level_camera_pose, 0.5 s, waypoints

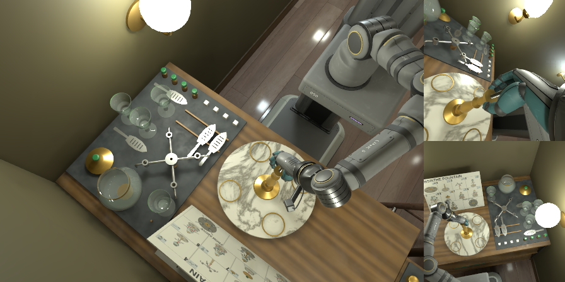R 183 810 209, 0 100 -2, -45 1 89, 25, tips 12 20 104, 20 57 105, 6 58 105. Base. Camera 1044, 0 94 34, 100 0 0
R546702302500600498455501589025t500500500i500500500m500500500 B500500500

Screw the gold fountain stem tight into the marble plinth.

R546702302500600501513499599010t504517496i499494499m500492497
